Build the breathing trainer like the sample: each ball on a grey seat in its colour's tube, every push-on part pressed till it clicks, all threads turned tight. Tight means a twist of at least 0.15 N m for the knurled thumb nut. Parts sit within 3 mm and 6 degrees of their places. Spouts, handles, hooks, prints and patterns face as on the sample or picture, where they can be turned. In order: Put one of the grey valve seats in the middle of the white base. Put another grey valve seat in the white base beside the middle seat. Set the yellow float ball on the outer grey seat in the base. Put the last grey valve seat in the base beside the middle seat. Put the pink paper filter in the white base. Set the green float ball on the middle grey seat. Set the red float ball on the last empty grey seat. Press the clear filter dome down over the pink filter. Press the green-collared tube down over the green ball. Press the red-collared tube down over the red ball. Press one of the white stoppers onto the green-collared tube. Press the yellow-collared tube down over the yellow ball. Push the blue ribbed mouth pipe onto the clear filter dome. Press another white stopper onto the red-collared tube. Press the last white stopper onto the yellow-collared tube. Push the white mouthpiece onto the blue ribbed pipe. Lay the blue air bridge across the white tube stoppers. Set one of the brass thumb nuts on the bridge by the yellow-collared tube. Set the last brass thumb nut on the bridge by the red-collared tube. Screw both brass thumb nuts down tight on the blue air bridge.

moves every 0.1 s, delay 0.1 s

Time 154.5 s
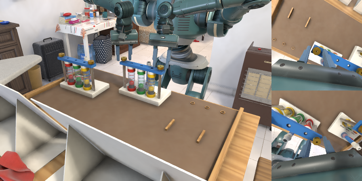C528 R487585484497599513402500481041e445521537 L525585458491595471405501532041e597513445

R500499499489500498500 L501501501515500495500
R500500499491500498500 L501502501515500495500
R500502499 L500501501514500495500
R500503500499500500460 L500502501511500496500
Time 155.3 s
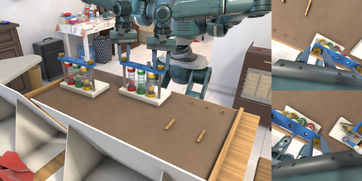C528 R487585484500600499402500481025e441521543 L525586459501600500405500533041e598520442

L500501500500500500460
hold
hold
hold
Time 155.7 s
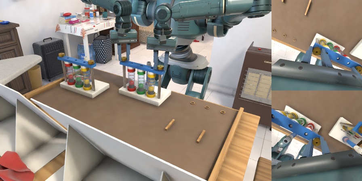C528 R487585484500600499402500481024e441521543 L525586459500600500405500533026e598520442

hold
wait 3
R500500500500521500500 L501500499500522500500
R500500500500542500500 L501500499500544500500e501504499
R500500500500550500500e503490501 L501500499500551500500
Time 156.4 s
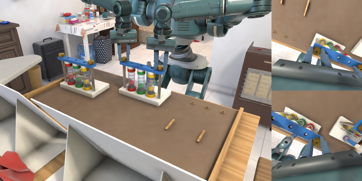C528 R487585484500600499400500493024e441521543 L525586459500600500410500545025e598521442

R499500500500550500500 L500500500500552500500
R499500500500550499500 L500500500500552500500
R500500500500550499500 L501500500500552500500
R500500500499550500500e504490501 L501500500500552500500
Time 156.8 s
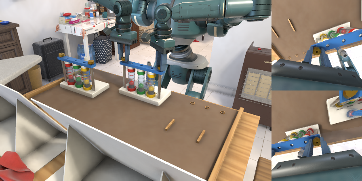C528 R487585484500600500422500563024e443518543 L525586459500600500467500594025e598523441

R500500500499551500500 L501500500500552500500
R500500500499551500500 L501500500500552500500e500504499
R499500500499550500500 L501500500500553500500
R499500500499550500500e506488502 L501499500500552500500
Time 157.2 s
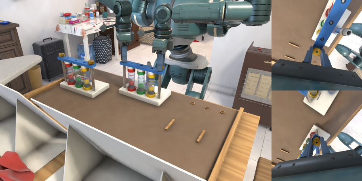C528 R487585484500600500487500599024e444513543 L525586459500600501543499590025e598526440

R499499500499547500500 L501499500500552500500
R499499500499529500500 L501499500500552500500
R499499500499510500500 L501499500500552500500e500503499
L501499500500552500500
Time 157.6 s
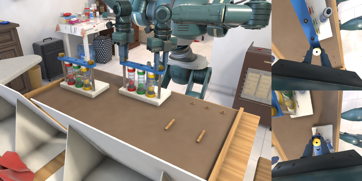C528 R487585484500600500545500589024e447510544 L525586459500600501591499542025e598529440

L501499500499552500500
L501499500500552500500
L501499500500553500500e499503500
L501499500500553500500
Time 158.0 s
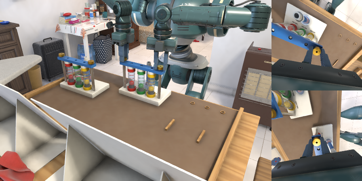C528 R487585484501600500549500587024e447509544 L525586459500600501590500457025e598531439

L501499500500552500500
L501499500500552500500
L501499500500548500500e500501500
L501499500500530500500
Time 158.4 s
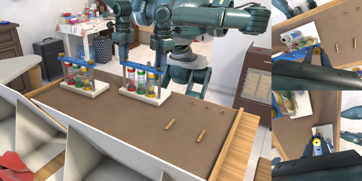C528 R487585484501600500549500587024e447509544 L525587459500600501533501406025e598534439

L501499499500511500500
hold
hold
R499499500499500500511 L501499499500499500510
